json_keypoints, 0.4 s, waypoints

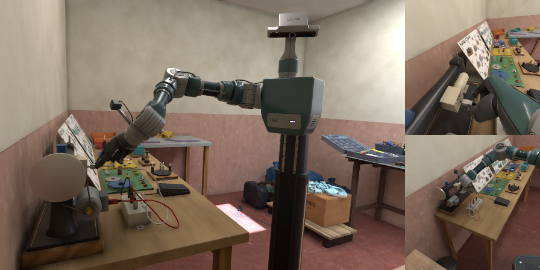R 674 -339 1008, 58 -29 -76, -46 -89 -2, 2, tips 15 35 124, 16 58 125, 7 45 63, -10 43 56, -22 41 51. Base. Camera 1064 392 1203, -77 -63 -12, -64 77 4
{"arm": {"points": [604.8, -305.0, 1099.8, 679.4, -329.6, 1008.4, 669.3, -349.1, 1008.1], "thumb": [14.7, 34.6, 124.0], "index": [16.0, 58.0, 125.0], "middle": [6.9, 44.9, 63.1], "ring": [-9.9, 43.0, 56.0], "little": [-21.8, 41.5, 51.1]}, "base": [0.0, 0.0, 0.000]}

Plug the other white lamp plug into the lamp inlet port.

{"arm": {"points": [611.0, -307.1, 1100.6, 684.9, -332.6, 1009.1, 675.0, -350.0, 1008.1], "thumb": [19.6, 60.7, 113.0], "index": [21.3, 31.9, 112.0], "middle": [6.9, 45.0, 63.2], "ring": [-10.0, 43.3, 55.8], "little": [-21.2, 40.7, 51.3]}, "base": [0.1, 0.0, 0.000]}
